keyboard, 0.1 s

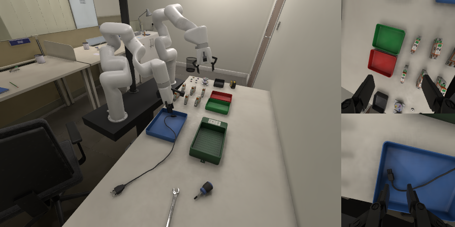R 18 541 805, 26 96 -4, -15 0 -99, 35. L 263 400 1073, 22 93 -30, -96 26 10, 89. Camera 1394, 2 59 81, 100 -4 0

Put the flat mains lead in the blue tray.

R> a9 r8 s20 e6 z6
